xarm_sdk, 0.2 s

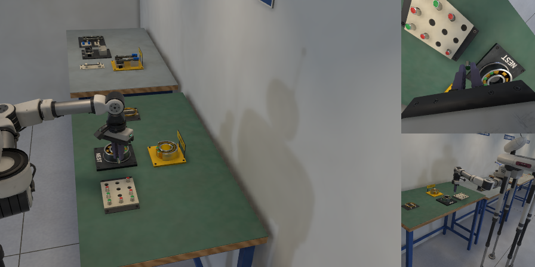R 563 338 94, 0 -1 -100, -77 64 -1, 12. Base. Camera 445 -876 955, 29 80 -53, 95 -30 6
arm.set_servo_cartesian([562.6, 337.6, 93.9, -179.6, -0.2, -129.9])
arm.set_gripper_position(96)
base.move(0.0, 0.0, 0.0)

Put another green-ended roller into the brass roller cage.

arm.set_servo_cartesian([569.2, 390.9, 94.0, -179.8, 0.1, -129.9])
arm.set_gripper_position(67)
base.move(-0.2, 0.1, 0.0)
